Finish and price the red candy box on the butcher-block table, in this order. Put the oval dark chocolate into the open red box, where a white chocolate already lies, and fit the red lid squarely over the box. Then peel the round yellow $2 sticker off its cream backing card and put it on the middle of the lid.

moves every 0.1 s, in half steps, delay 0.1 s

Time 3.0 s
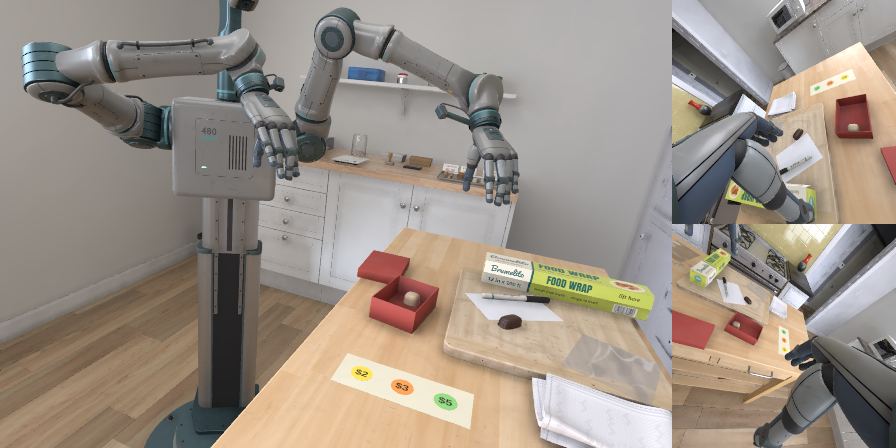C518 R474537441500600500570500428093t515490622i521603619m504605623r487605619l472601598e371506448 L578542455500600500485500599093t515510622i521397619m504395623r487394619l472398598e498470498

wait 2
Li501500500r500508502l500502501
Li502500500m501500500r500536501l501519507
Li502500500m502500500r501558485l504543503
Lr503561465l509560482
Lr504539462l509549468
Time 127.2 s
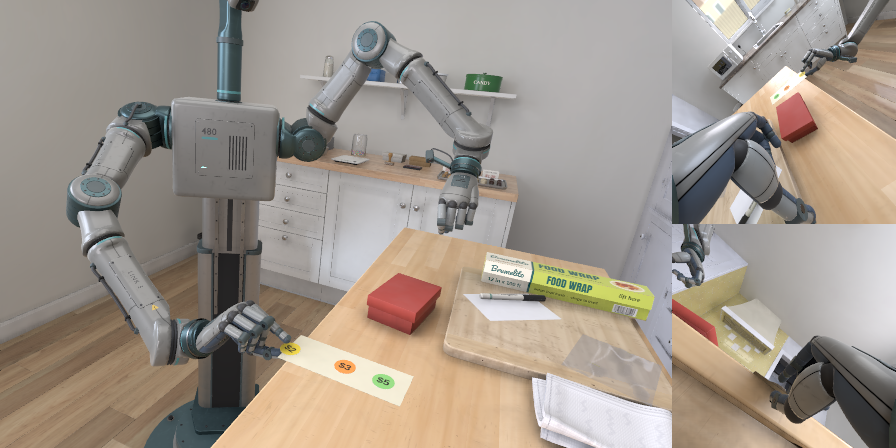C518 R487597388590521461519402492002t515532622i516562622m506537587r491531578l482532570e383566450 L564567456500600500538500593053t515512622i518428601m506461589r491468578l482468570e520472520

Rt500506500
Rt500505500i501496499
Rt500505500
Rt500504500i500499500
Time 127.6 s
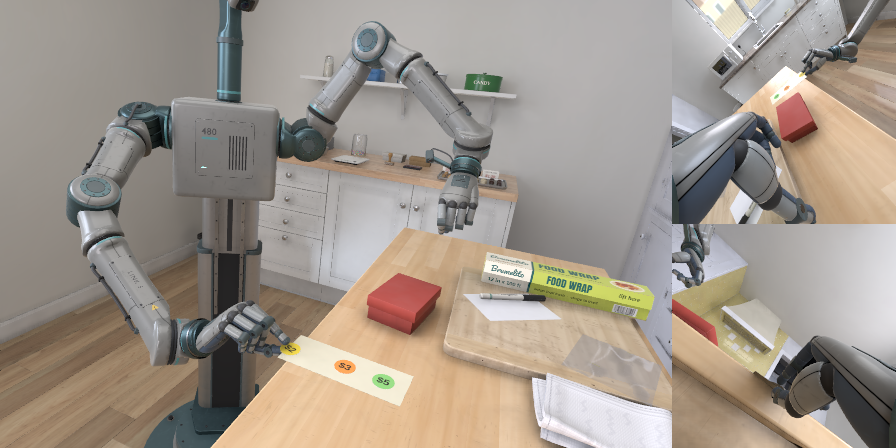C518 R487597388590521461520402492000t515539622i517557621m506537587r491531578l482532570e383566450 L564567456500600500538500593053t515512622i518428601m506461589r491468578l482468570e520472520

Rt500505500
hold
Ri500497499
Ri500496499
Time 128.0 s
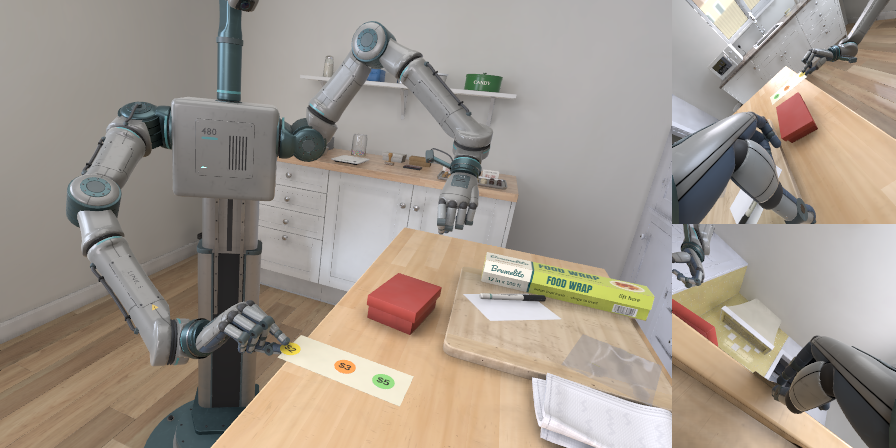C518 R487597388590521461520402492000t516541623i517556621m506537587r491531578l482532570e383566450 L564567456500600500538500593053t515512622i518428601m506461589r491468578l482468570e520472520

Rt500503498i500499500m500498499r500500499l501500500
Rm500498498r500500498l501500499
Rt499504498
Rr500499497
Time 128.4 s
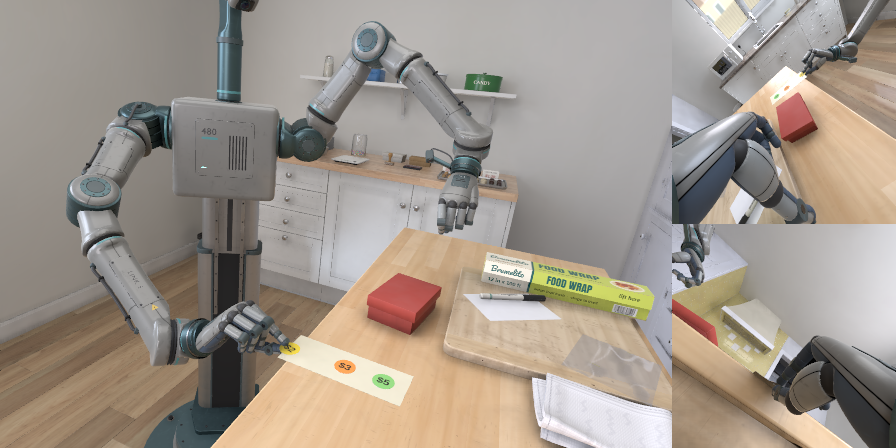C518 R487597388590521461520402492000t516541622i517555621m506537586r491531578l482532569e383566450 L564567456500600500538500593053t515512622i518428601m506461589r491468578l482468570e520472520

Ri500499500m500499498
hold
Rt500504499
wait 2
R492494503
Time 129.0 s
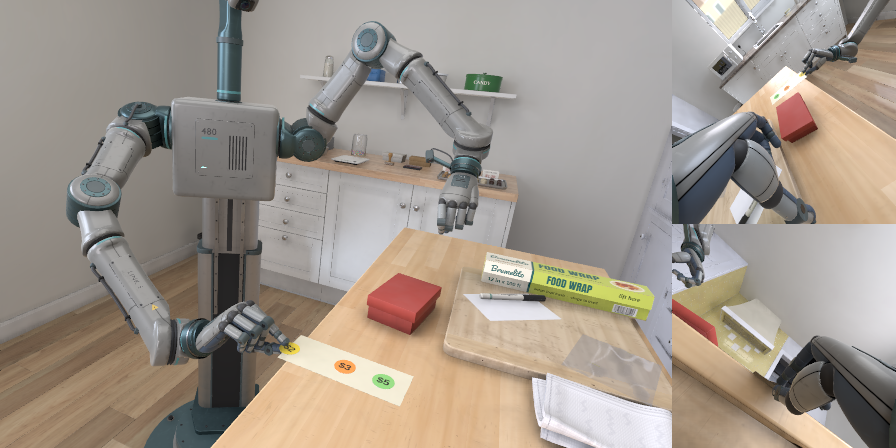C518 R487597388590521461520402492000t515541622i517555621m506537585r491531576l482532568e383566450 L564567456500600500538500593053t515512622i518428601m506461589r491468578l482468570e520472520

R487486506l501500500
R488468504503500504500
R494454503503500510500
R498448500504500512500
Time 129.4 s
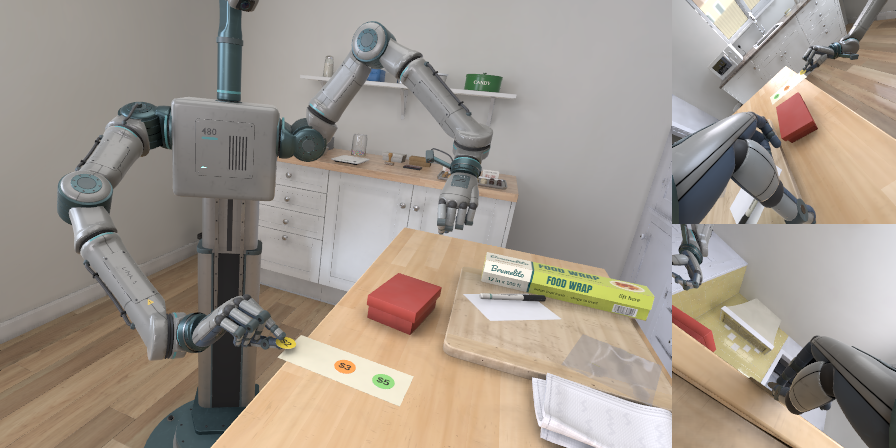C518 R485594388589522461520403491000t515541622i517555621m506536585r491531576l482531568e378563449 L564567456500600500538500593053t515512622i518428601m506461589r491468578l482468570e520472520

R498452502506498511500
R500470502503498508500
R500490500
hold
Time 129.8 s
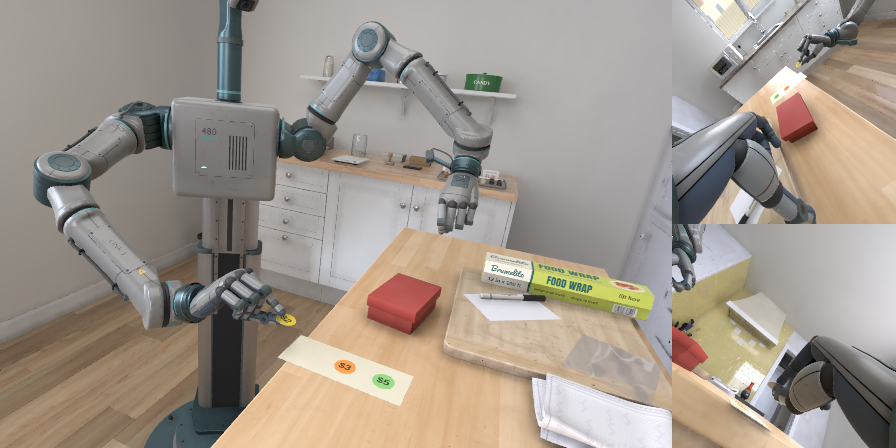C518 R485584389587530462528405488000t516541622i517555621m506536584r491530576l482531568e371554446 L564567456500600500538500593053t515512622i518428601m506461589r491468578l482468570e520472520

hold
R500500500
Re495516505 L500500502
Re488536514
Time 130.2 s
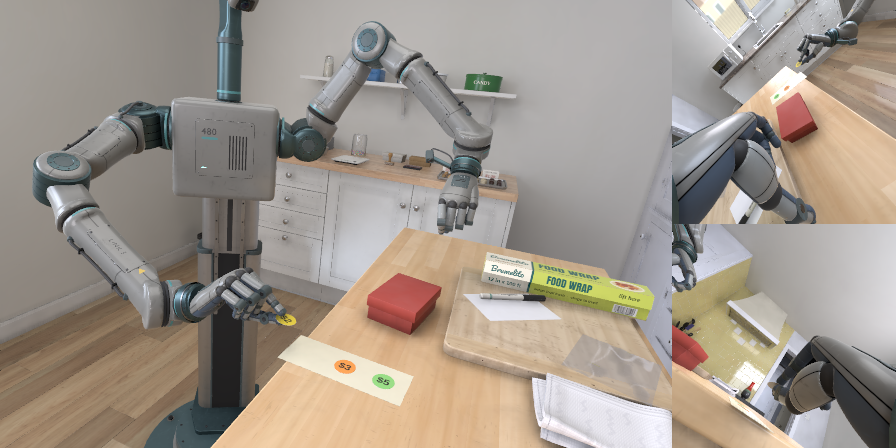C518 R485584389587531462528405488000t516541622i517555621m506536584r491530576l482531568e371554446 L564567456500600500538500593053t515512622i518428601m506461589r491468578l482468570e520472520

Re487548520
Re489548524
Re493546523
Re498546525
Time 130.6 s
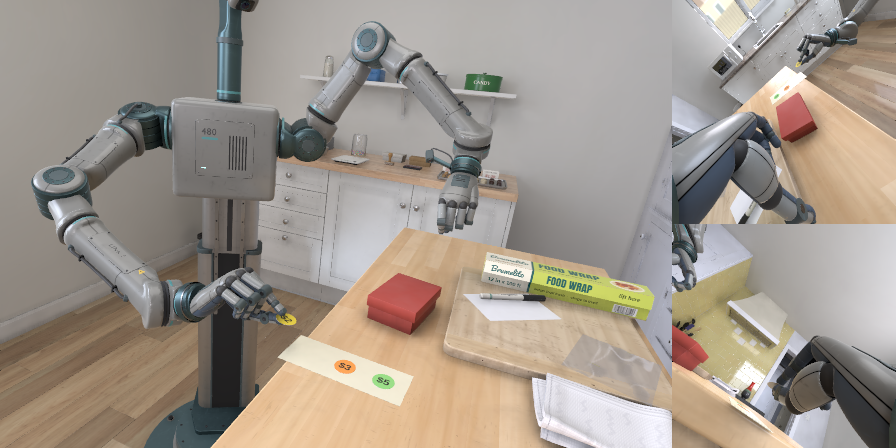C518 R485584389587531462528405488000t516541622i517555621m506536584r491530576l482531568e369563450 L564567456500600500538500593053t515512622i518428601m506461589r491468578l482468570e520472520

Re500544526
Re504542526
Re505538523
R500500500e508536525
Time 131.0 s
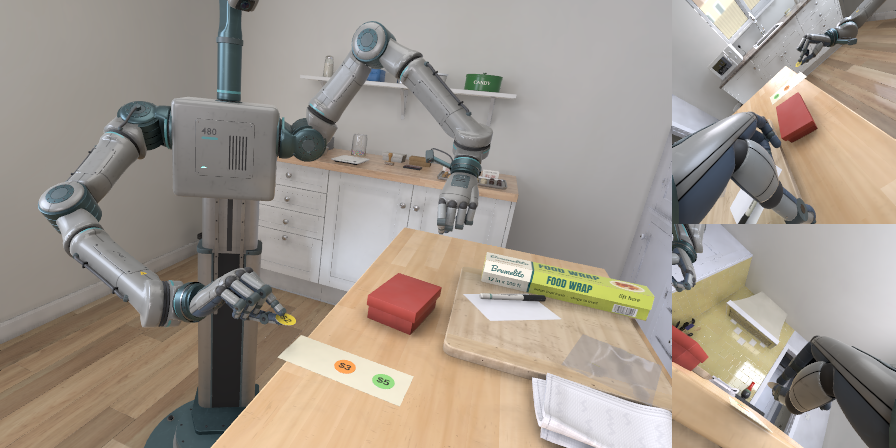C518 R485584389587531462528405488000t516541622i517555621m506536584r491530576l482531568e369573455 L564567456500600500538500593053t515512622i518428601m506461589r491468578l482468570e520472520

R500500500e510534527
Re512532525
R500500500e514530524
Re516530526
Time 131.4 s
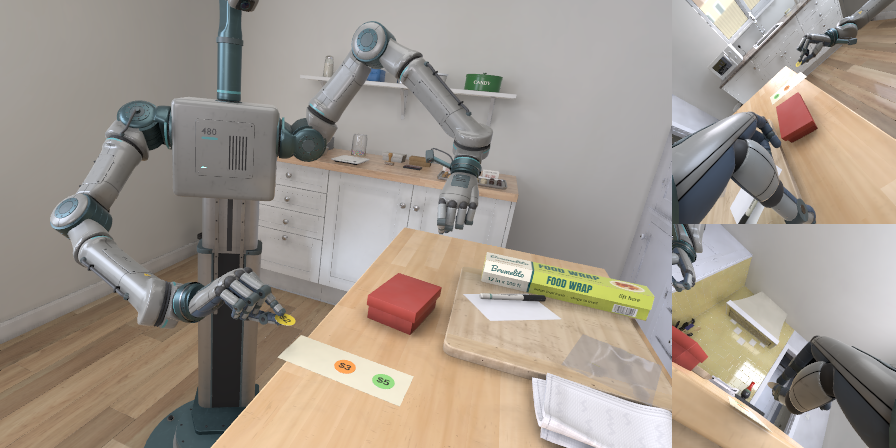C518 R485584389588531463528405488000t516541622i517555621m506536584r491530576l482531568e371580461 L564567456500600500538500593053t515512622i518428601m506461589r491468578l482468570e520472520

R500500500500502500500e518528526
R502484500503502506500e501508510
R508456499509502517500e476472477
R518434501512502529500e460436447
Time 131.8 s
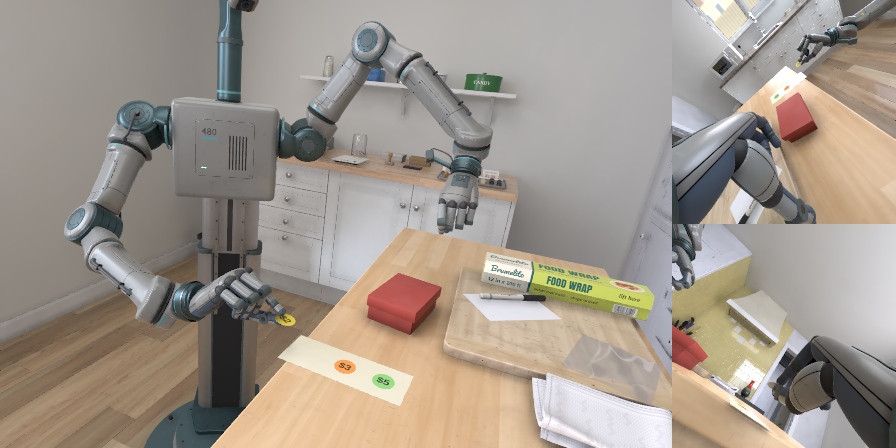C518 R485583389587533462530405487000t516541622i517555621m506536584r491530576l482531568e373585465 L564567456500600500538500593053t515512622i518428601m506461589r491468578l482468570e520472520

R530430512515502534500
R544438524515502532500
R560460540512502527500
R572478550509502523500
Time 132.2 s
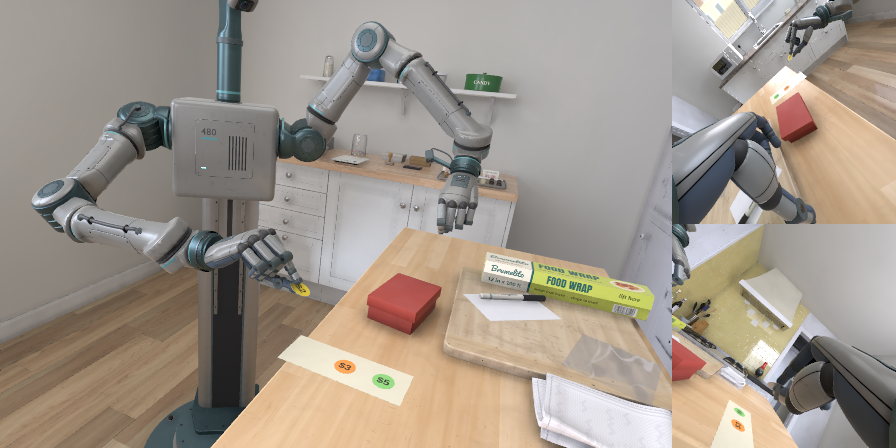C518 R491570391576555466550416477000t516541622i517555621m506536584r491530576l482531568e367567452 L564567456500600500538500593053t515512622i518428601m506461589r491468578l482468570e520472520

R577488557509502519500
R573494558507502517500
R575494560506502515500
R577494559506502515500
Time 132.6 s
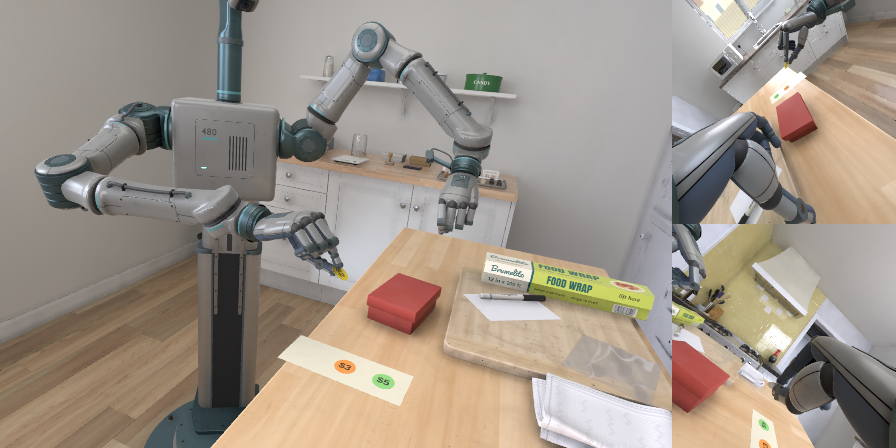C518 R507567403567567469561426471000t516541622i517555621m506536584r491530576l482531568e376553445 L564567456500600500538500593053t515512622i518428601m506461589r491468578l482468570e520472520

R577496559508502515500
R575498558508502515500t499504499
R577502555506500513500e582466510
R571514544506500511500e579482517
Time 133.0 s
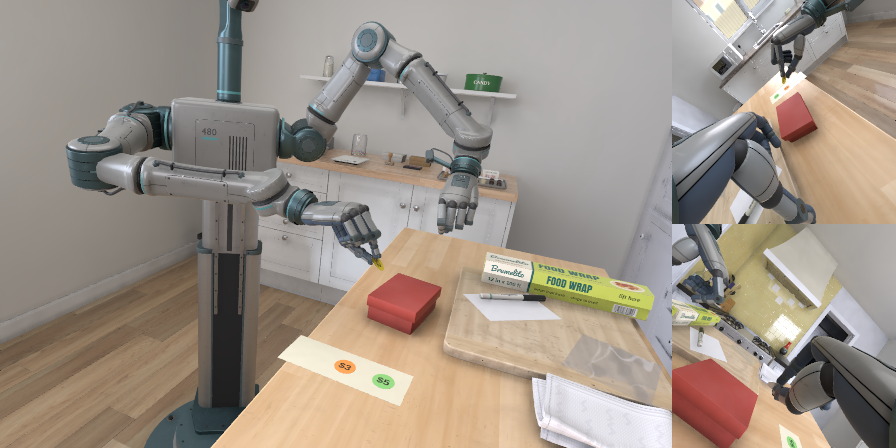C518 R523567416558576472568435466000t515541622i517555621m506536584r491530576l482531568e392543444 L564567456500600500538500593053t515512622i518428601m506461589r491468578l482468570e520472520

R561530527503502510500e568498520
R546538511
R528534500502500502500
R511524494
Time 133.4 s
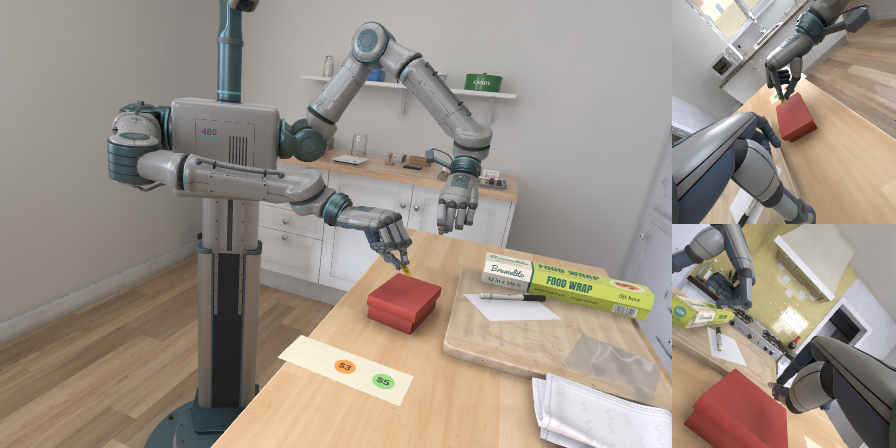C518 R536572422553581473572441464000t515541623i517555621m506536584r491530576l482531568e407542448 L564567456500600500538500593053t515512622i518428601m506461589r491468578l482468570e520472520

hold
R500502500
hold
hold
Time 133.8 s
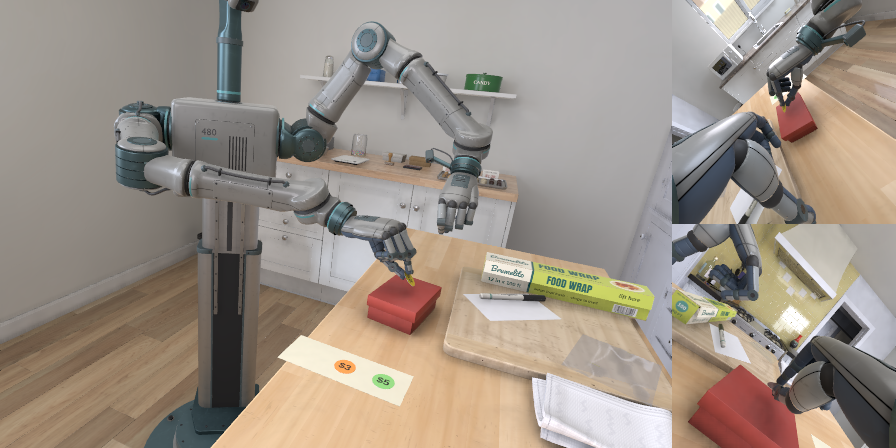C518 R538576422552581474573442463000t515541623i517555621m506536584r491530576l482531568e409543449 L564567456500600500538500593053t515512622i518428601m506461589r491468578l482468570e520472520

R502506502497500496500
R503512504495500493500
R503514504495500491500
R502514502495500493500
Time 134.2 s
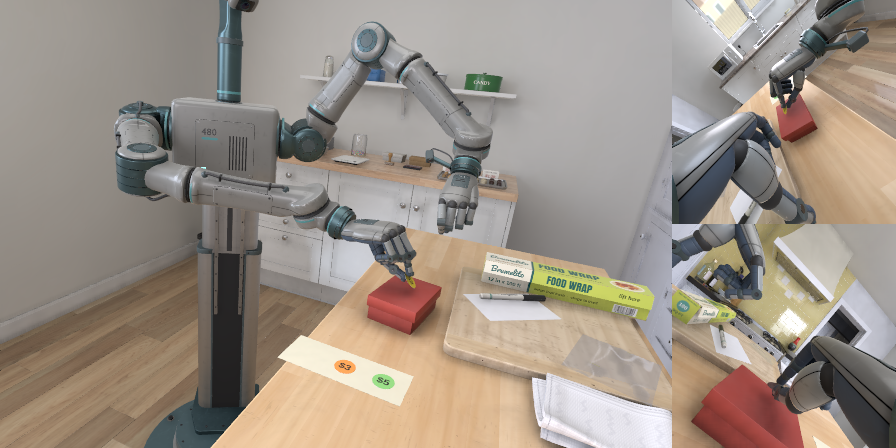C518 R539577422555579472571438465000t515541623i517555621m506536584r491530576l482531568e409546449 L564567456500600500538500593053t515512622i518428601m506461589r491468578l482468570e520472520

R502514502497500494500t500504499
R502512500
R500508500
hold
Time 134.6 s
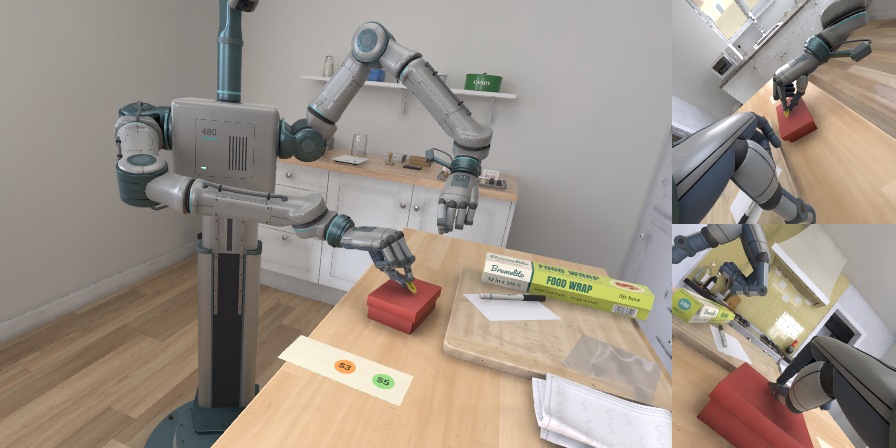C518 R539580423558576471568435466000t516541623i517555621m506536584r491530576l482531568e408552451 L564567456500600500538500593053t515512622i518428601m506461589r491468578l482468570e520472520

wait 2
Rt500502499r500500499
Rt499500500i500499500m500500501r500500501
Rt500498500i500502501m500501500r499500500
Rt500496500i499504501m500500499r500500499
Rt500493499i499506501m500500501r500500499l500500501
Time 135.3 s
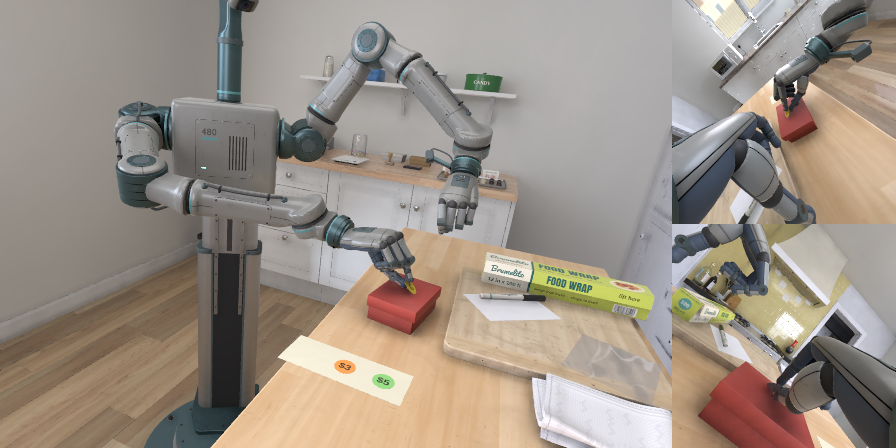C518 R539580423558576471568435466000t515540623i517555621m506537584r491531577l482531568e408552451 L564567456500600500538500593053t515512622i518428601m506461589r491468578l482468570e520472520

Rt500495499i499505501r500501500
Rm500500502r500501501l500501502
Rm500500502
Rl500501502
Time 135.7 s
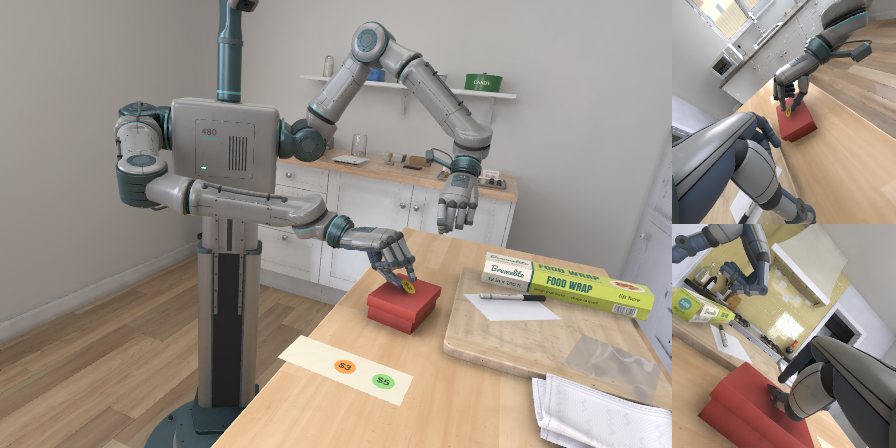C518 R539580423558576471568435466000t515534622i516561622m506537585r491531577l482531569e408552451 L564567456500600500538500593053t515512622i518428601m506461589r491468578l482468570e520472520

hold
hold
Ri504507501
Ri504512501
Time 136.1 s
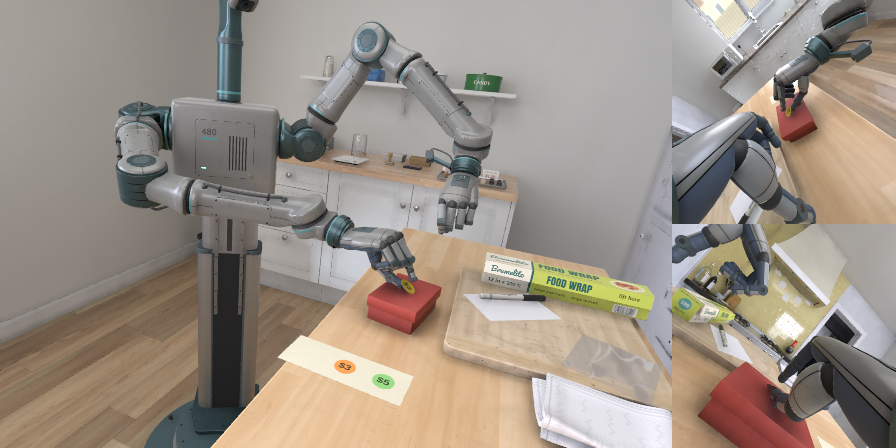C518 R539580423558576471568435466000t515534622i516562622m506537587r491532578l482532570e408552451 L564567456500600500538500593053t515512622i518428601m506461589r491468578l482468570e520472520

Ri504512501
Ri502512500
Ri501512500
Ri501514499
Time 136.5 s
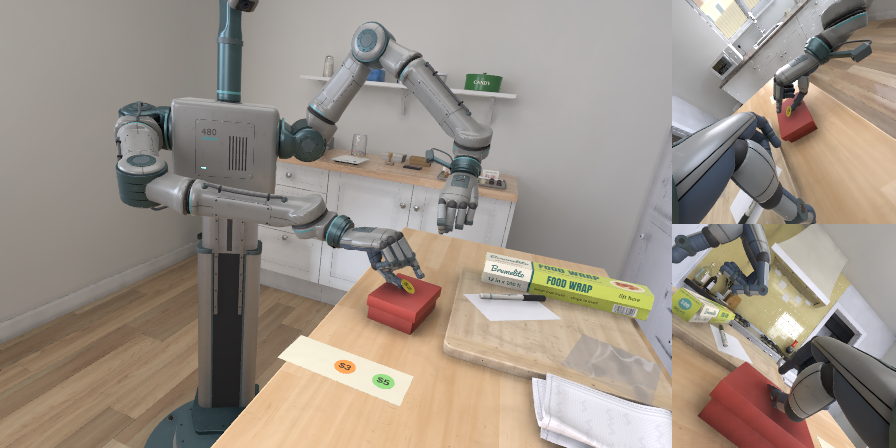C518 R539580423558576471568435466007t515534622i520577624m506537587r491532578l482532570e408552451 L564567456500600500538500593053t515512622i518428601m506461589r491468578l482468570e520472520

Ri501514498
hold
hold
Ri500501500
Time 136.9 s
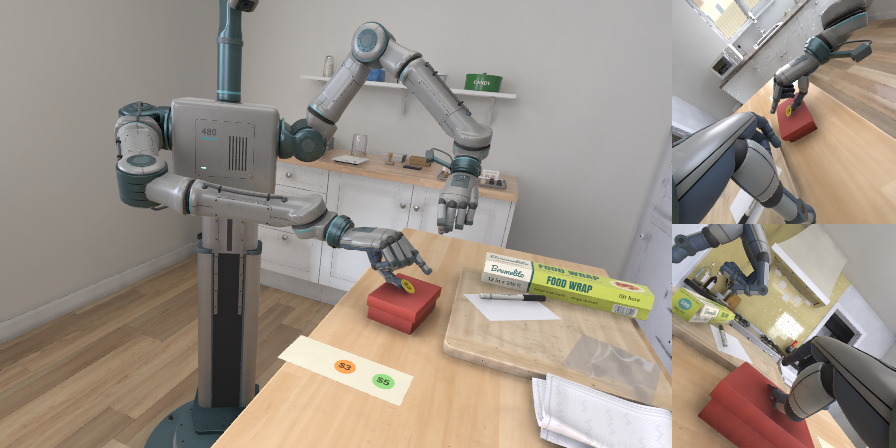C518 R539580423558576471568435466015t515534622i521592622m506537587r491532578l482532570e408552451 L564567456500600500538500593053t515512622i518428601m506461589r491468578l482468570e520472520

hold
hold
Li503506503
hold
Li502506503
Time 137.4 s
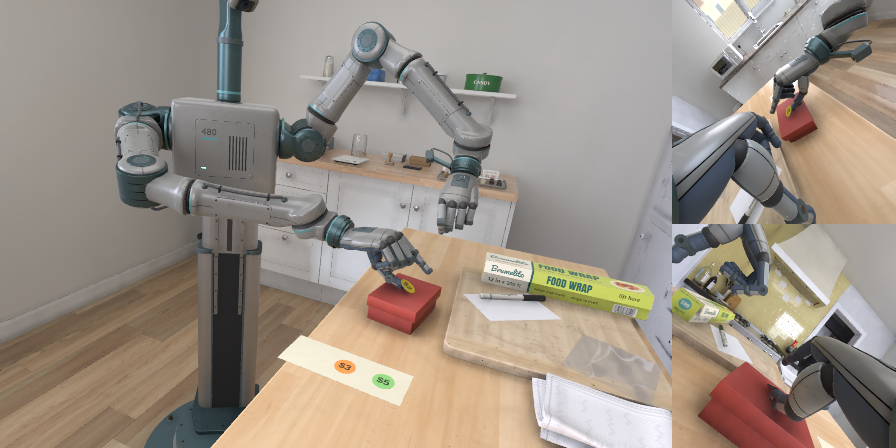C518 R539580423558576471568435466015t515534622i521592622m506537587r491532578l482532570e408552451 L564567456500600500538500593052t515512622i519429602m506461589r491468578l482468570e520472520

Li501497504
Li501487504
Li501487504
Li501486503
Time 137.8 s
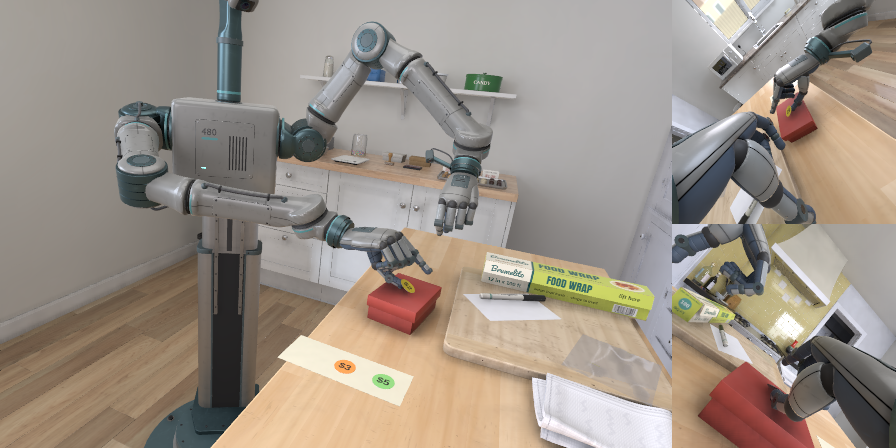C518 R539580423558576471568435466015t515534622i521592622m506537587r491532578l482532570e408552451 L564567456500600500538500593053t515512622i521429607m506461589r491468578l482468570e520472520

Li501486501
Li501486501
Li501485499
Li501489500
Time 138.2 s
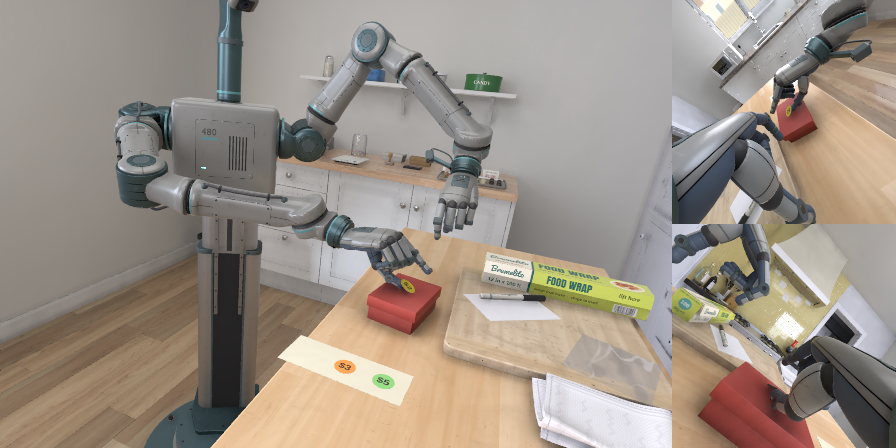C518 R539580423558576471568435466015t515534622i521592622m506537587r491532578l482532570e408552451 L564567456500600500538500593061t515512622i522411610m506461589r491468578l482468570e520472520

Li500491500
L499500496i500494500
L495506477506506497500i500494500e495502466
L486516458510514497500i500494500e490508435
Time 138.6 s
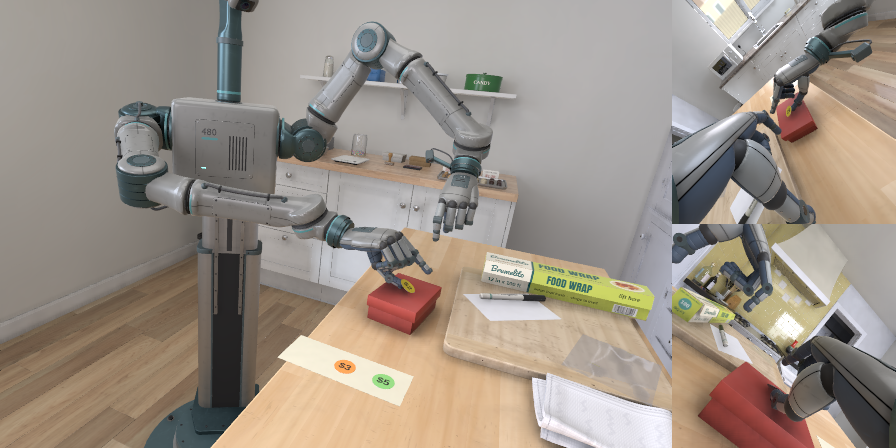C518 R539580423558576471568435466015t515534622i521592622m506537587r491532578l482532570e408552451 L564567455500600500538500593068t515512622i523398610m506461589r491468578l482468570e520472520

L479522440511518494500e492514428
L478522434513520494500i500495500e492520434
L479522436513520494500i501495500e493524436
L479524438511518492500i501495500e491526441
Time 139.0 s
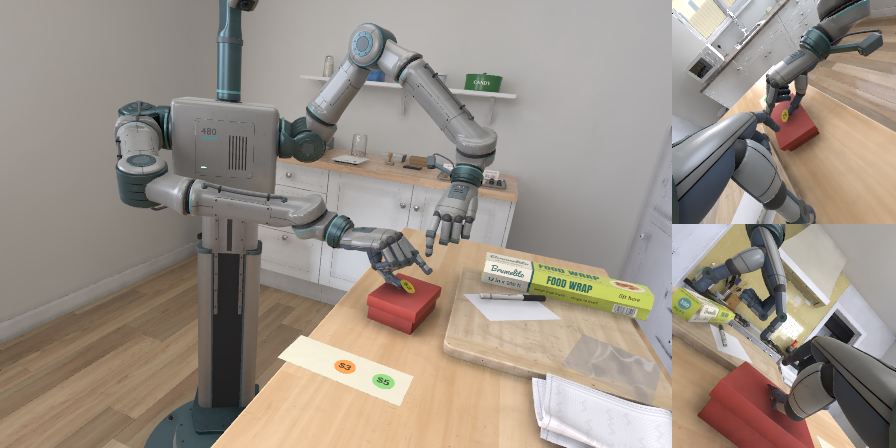C518 R539580422558576471568435466015t515534622i521592622m506537587r491532578l482532570e408552451 L560571444504600508549491587071t515512622i523392610m506461589r491468578l482468570e518475506

L478526447507514493500i501495499e493524451
L477526455503510495500i500495499e494520460
L481524464i500493498
L482524474
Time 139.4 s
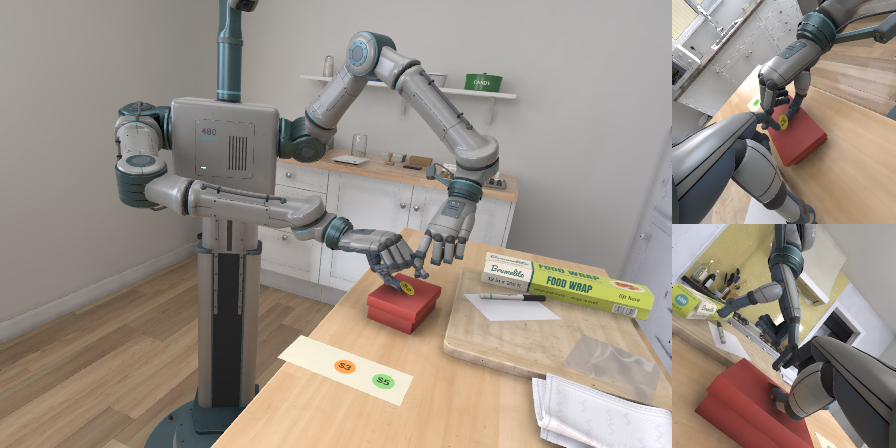C518 R538581421557577471568436464010t517537621i518586623m506537587r491532578l482532570e408552451 L556576433510599514558483580072t515512622i524390611m506461589r491468578l482468570e517480495

L487518484i499490496
L490514489506498497500i499488495
hold
Li499487494
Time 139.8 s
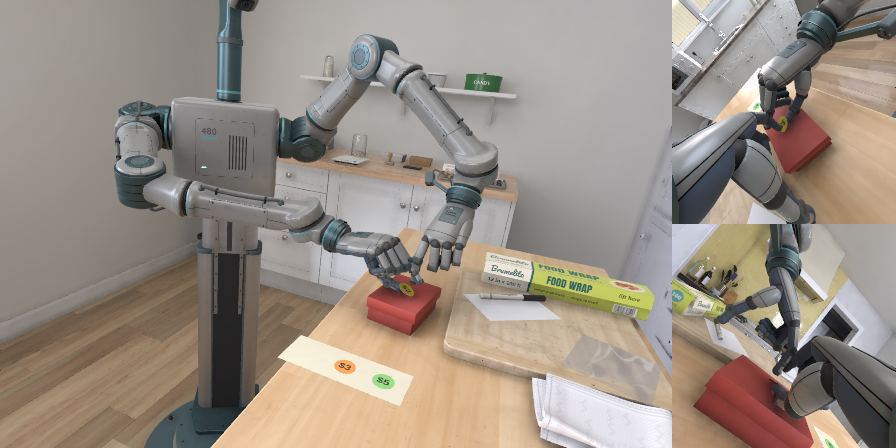C518 R537582420557577471568436463005t518540620i516582623m506537587r491532578l482532570e407553451 L554578431508599511560486579071t515512622i526390613m506461589r491468578l482468570e519482494

L493510493i499487494
Rt497494502 L498508500i499487493
R516486526 L505508509i499487493
L511504517i499487492
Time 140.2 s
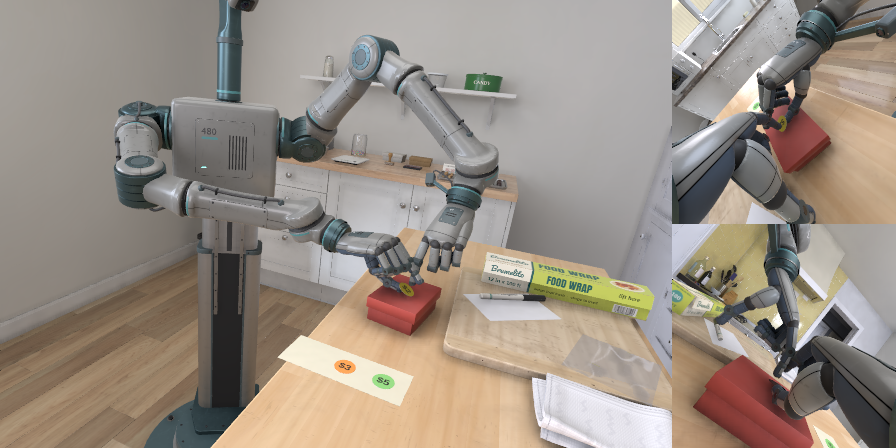C518 R538582420557577471567436463006t517539620i516583623m506537587r491532578l482532570e408553451 L555579431508599511560486579074t515512622i525386612m506461589r491468578l482468570e519482494

L516502524
L520498527i500491494
L520498529i500494496
L520498527i500496497
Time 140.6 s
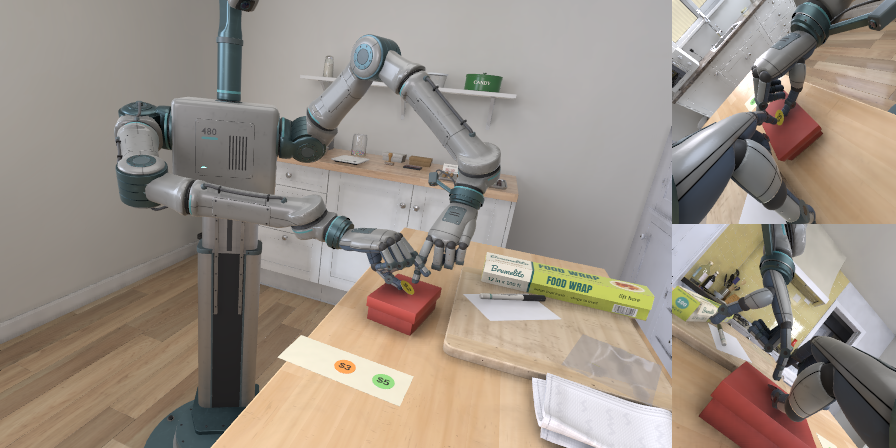C518 R539580422558576471568436465014t515534622i520591622m506537587r491532578l482532570e408552451 L558579436509599513559484579079t515512622i525374606m506461589r491468578l482468570e520481496

L515498522i500497498
L510498515i500497498
L503500506
Li500498498
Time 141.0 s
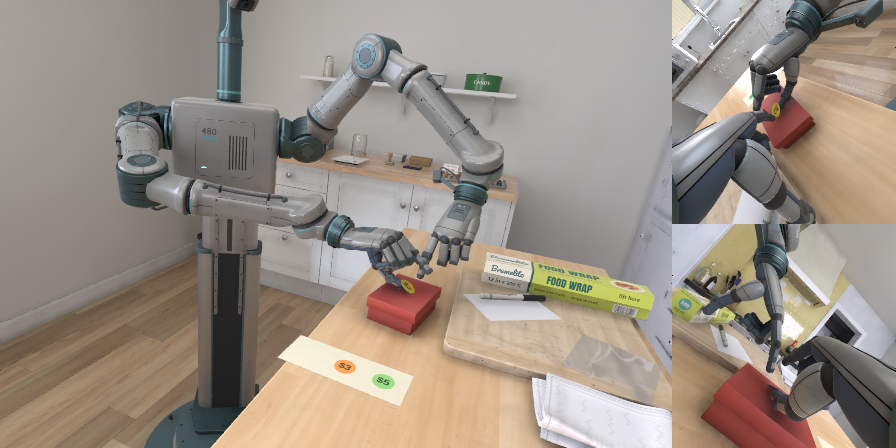C518 R539580423558576471568435466015t515534622i521592622m506537587r491532578l482532570e408552451 L562579441510598514558483579082t515512622i525369602m506461589r491468578l482468570e521480498

hold
hold
R500500498
R501500494
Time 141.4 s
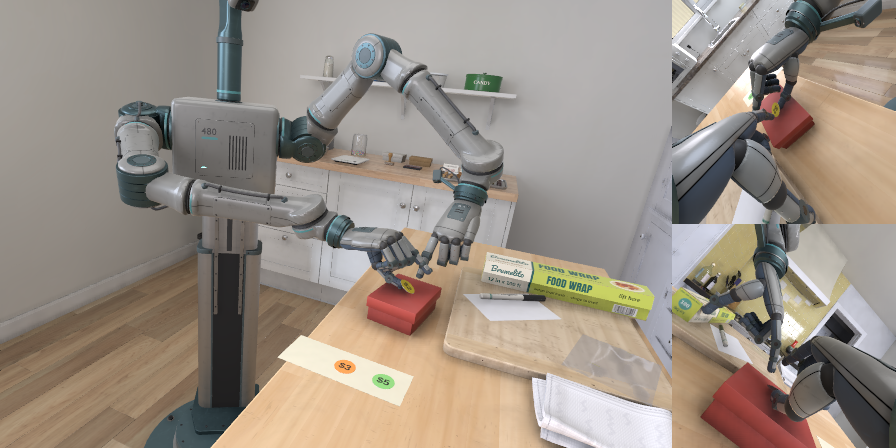C518 R539580423558576471568435466016t515534622i521592622m506537587r491532578l482532570e408552451 L561579441510598514558482579083t515512622i525367600m506461589r491468578l482468570e521480498

R501500494
R499500496
R500500498503500506500
R502500498506500511500
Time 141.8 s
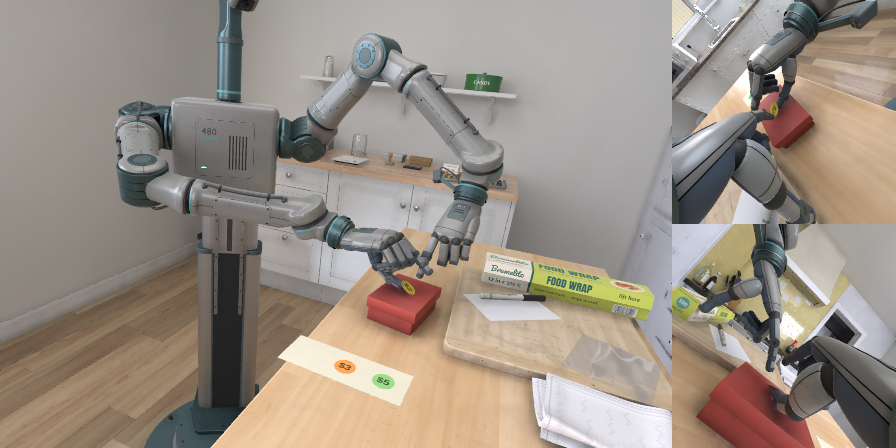C518 R539580422557577472569436466015t515534622i521592622m506537587r491532578l482532570e409552451 L561579441510598514558482579083t515512622i525367600m506461589r491468578l482468570e521480498

R504500499506500513500
R502502500506500511500
R502502500506500511500
R502500500506500513500
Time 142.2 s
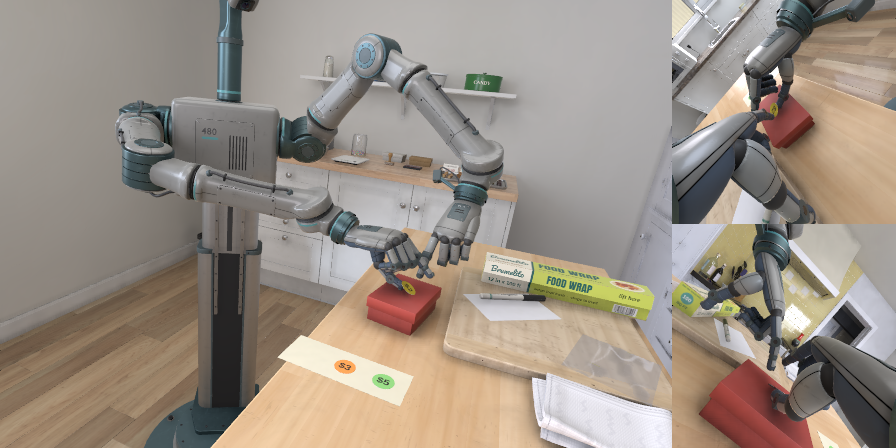C518 R540581421550583475574444463014t515535622i521592622m506537587r491532578l482532570e411544450 L562579441510598514558482579083t515512622i525367600m506461589r491468578l482468570e521480498

R502500500506500513500e513470504
R502500500506500513500
hold
hold
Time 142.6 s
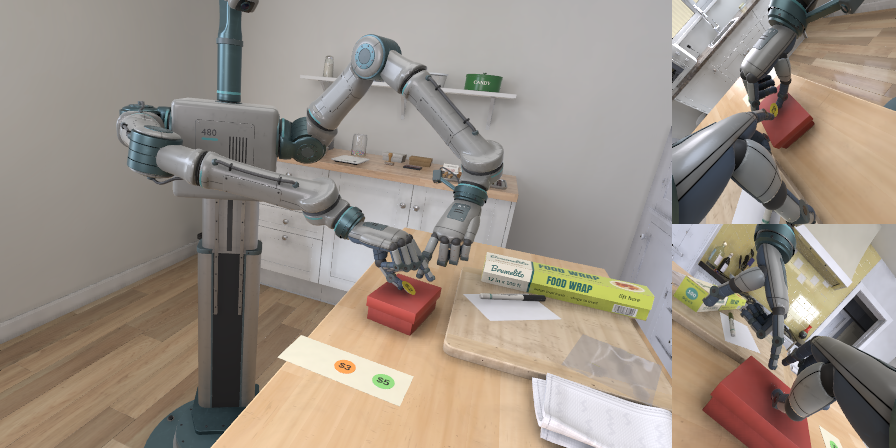C518 R540581421542588478579452461014t515535622i521592622m506537587r491532578l482532570e414537451 L561579441510598514558482579083t515512622i525367600m506461589r491468578l482468570e521481498

hold
L500500500
hold
hold
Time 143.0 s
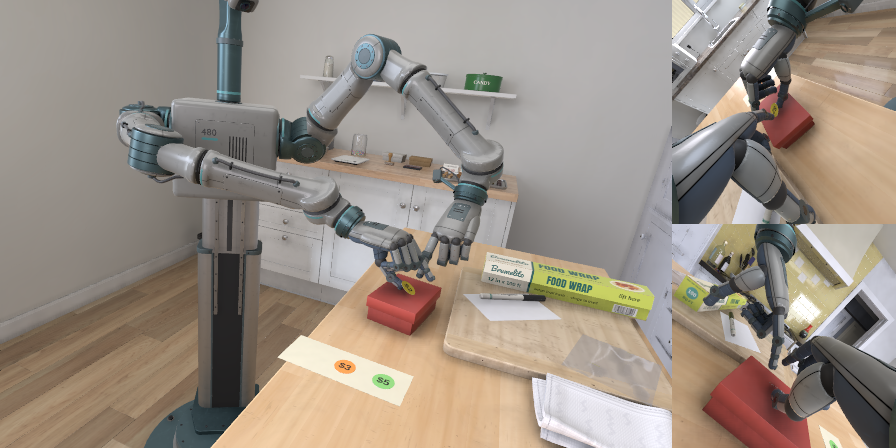C518 R540581421542588479579453461015t515535622i521592622m506537587r491532578l482532570e415536451 L561579441510598514558482579083t515512622i525367600m506461589r491468578l482468570e521481498

hold
hold
hold
hold
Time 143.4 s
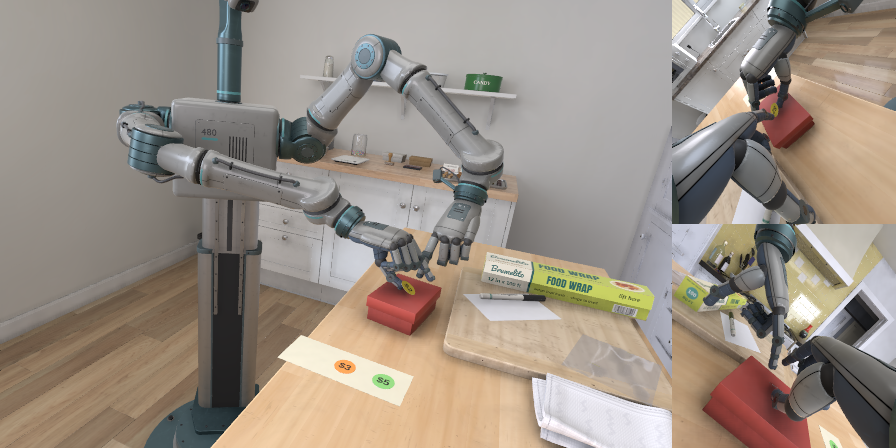C518 R540581421542588479579453461015t515535622i521592622m506537587r491532578l482532570e415537451 L561579441510598514558482579083t515512622i525367600m506461589r491468578l482468570e521481498

hold
hold
hold
hold
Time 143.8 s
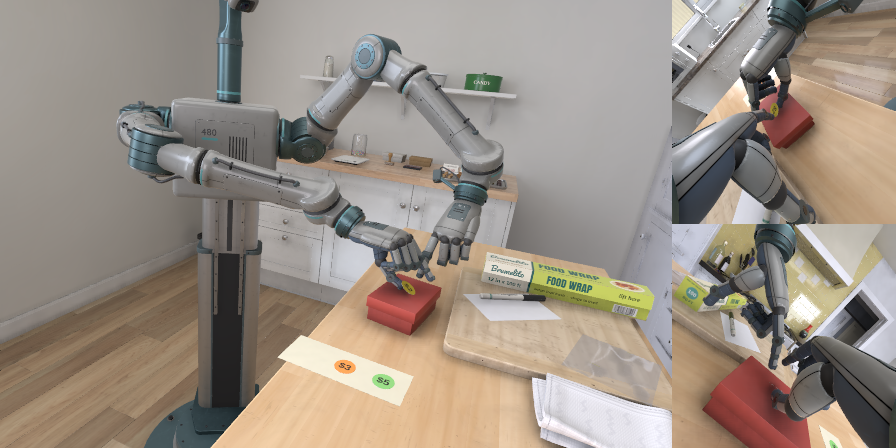C518 R540581421542588479579453461015t515535622i521592622m506537587r491532578l482532570e415537451 L561579441510598514558482579083t515512622i525367600m506461589r491468578l482468570e521481498

hold
hold
hold
hold
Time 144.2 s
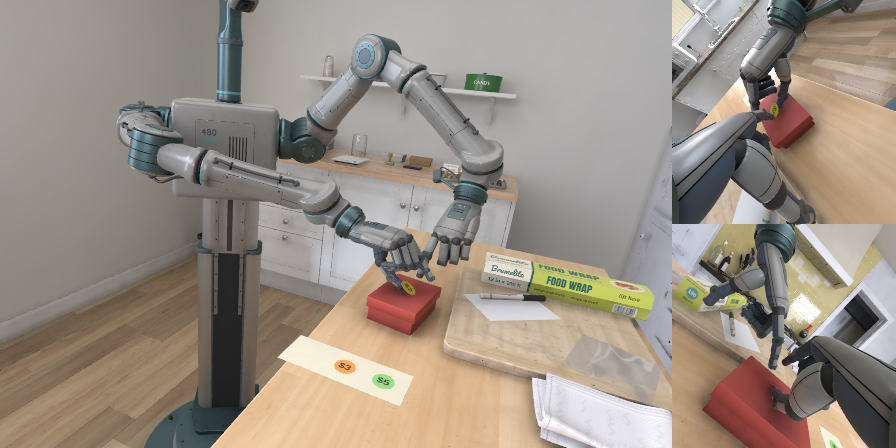C518 R540581421542588479579453461015t515535622i521592622m506537587r491532578l482532570e415537451 L561579441510598514558482579083t515512622i525367600m506461589r491468578l482468570e521481498

hold
hold
L500502500498500500500
L494510499491494505500
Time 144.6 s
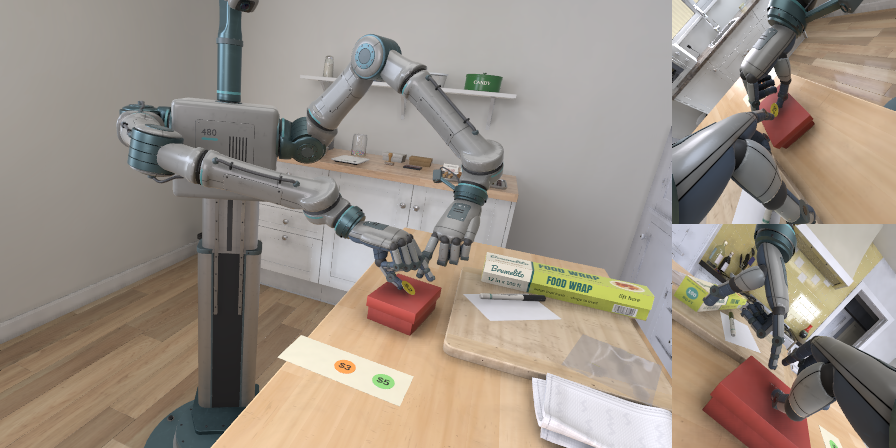C518 R540581421542588479579453461015t515535622i521592622m506537587r491532578l482532570e415537451 L561579441510598514558482579083t515512622i525367600m506461589r491468578l482468570e521481498

L489518496485488510500
R500500500 L487524496482486513500e526504523
L485526496480486513500
L485524492483488511500
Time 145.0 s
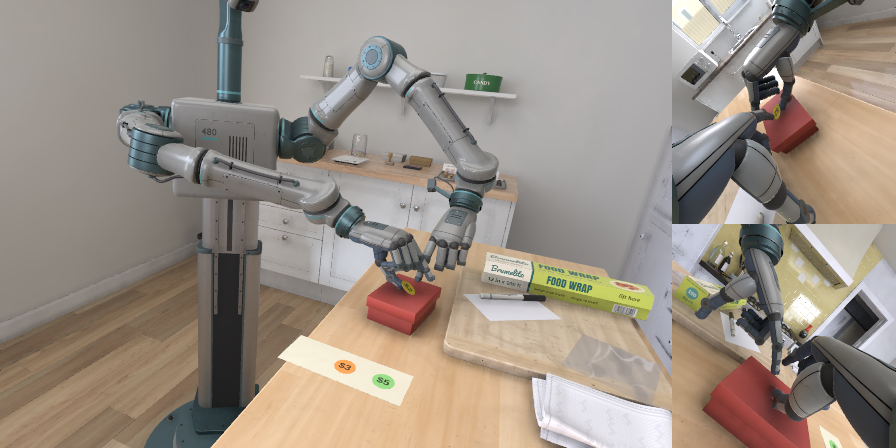C518 R540581421542588479579453461015t515534622i521592622m506537587r491532578l482532570e415536451 L559582440503600505553494584083t515512622i525367600m506461589r491468578l482468570e524481502

L486522488487492506500
L490520487492496503500
L492516487
L495508491
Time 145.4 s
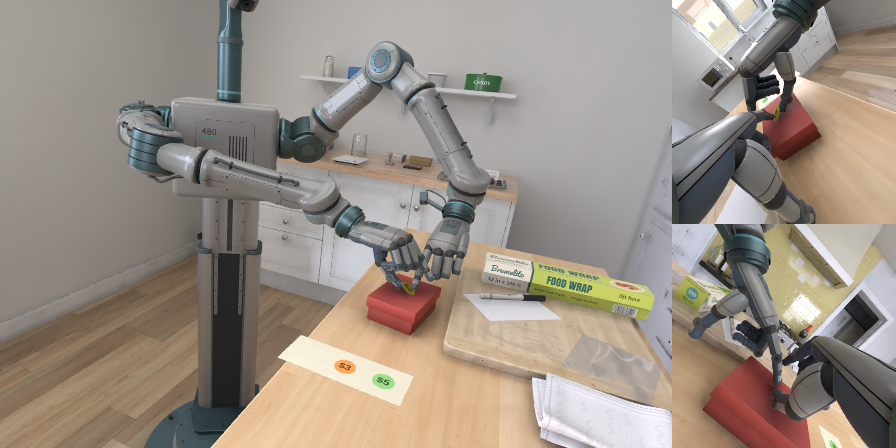C518 R540581421542588479579453461015t515534622i521592622m506537587r491532578l482532570e415536451 L556587437497600495547505588083t515512622i525367600m506461589r491468578l482468570e529483505

hold
Li500501501
Li500500501
hold
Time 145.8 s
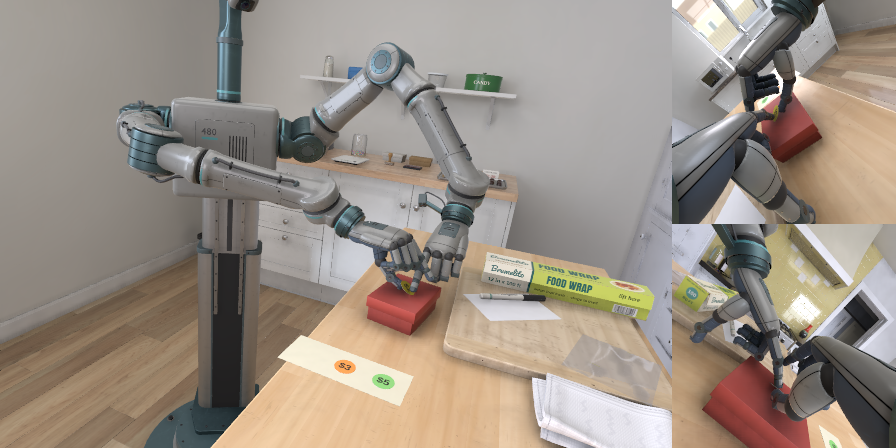C518 R540581421542588479579453461015t515534622i521592622m506537587r491532578l482532570e415536451 L556588436497600495548505588083t515512622i525367600m506461589r491468578l482468570e530484505

Li500499500
L500502500
Li501500499
R498500500
R496498503 L500502500i501498497
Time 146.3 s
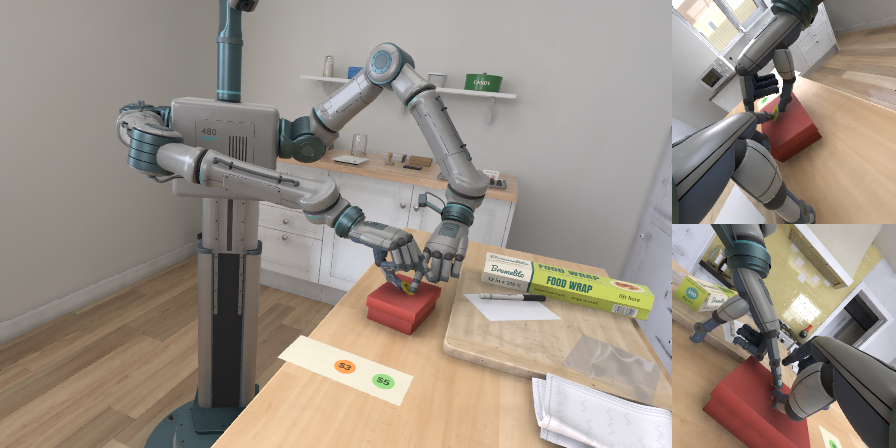C518 R540581421542588479579453461015t515534622i521592622m506537587r491532578l482532570e415536451 L556588436497600495548505588083t515512622i525367600m506461589r491468578l482468570e530484505

R494498503 Li501496495
R492500503 L500502500i500499499
R492500503 L500502500i499502502
R492500503 L500502500
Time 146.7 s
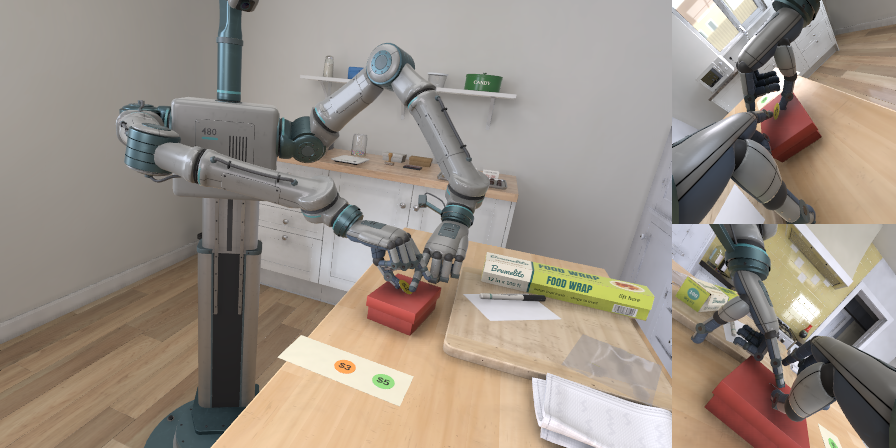C518 R539580422542588478579453461015t515534622i521592622m506537587r491532578l482532570e413536450 L556589436497600495548505588085t515512622i526363597m506461589r491468578l482468570e530484505

R492500503 L500504500
R492498501 Li500501501
R494498499 Li500501501
Li500502502
